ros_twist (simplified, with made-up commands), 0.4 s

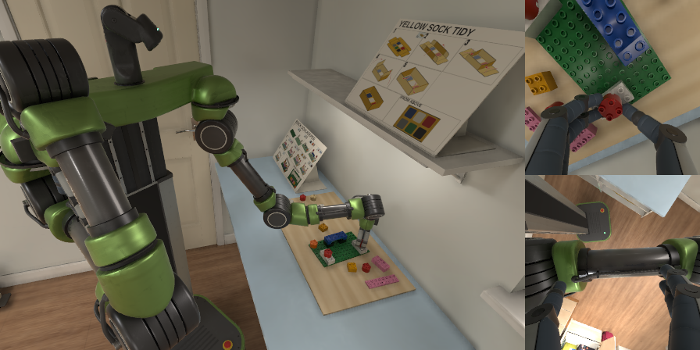R 248 -232 1394, 0 0 -100, 100 0 0, 126, tips 0 -75 146, 12 74 147, -12 74 147. L 499 609 836, 1 -4 -100, -31 95 -5, 24, tips 0 20 144, 12 -21 147, -12 -21 147. Base. Camera 726 -324 1699, -54 65 -54, 76 65 2

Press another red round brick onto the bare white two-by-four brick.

right_twist: {linear: {x: 0.000, y: 0.000, z: 0.000}, angular: {x: 0.00, y: 0.00, z: 0.00}}
right_gripper: {position: 0.126}
right_thumb: {thumb_x: 0.000, thumb_y: 0.000, thumb_z: 0.000}
right_index: {index_x: 0.000, index_y: 0.000, index_z: 0.000}
right_middle: {middle_x: 0.000, middle_y: 0.000, middle_z: 0.000}
left_twist: {linear: {x: -0.030, y: 0.016, z: 0.079}, angular: {x: 0.00, y: 0.00, z: 0.00}}
left_gripper: {position: 0.036}
left_thumb: {thumb_x: 0.000, thumb_y: 0.020, thumb_z: 0.003}
left_index: {index_x: 0.000, index_y: -0.015, index_z: 0.001}
left_middle: {middle_x: 0.000, middle_y: -0.017, middle_z: 0.001}
cmd_vel: {linear: {x: 0.000, y: 0.000}, angular: {z: 0.000}}
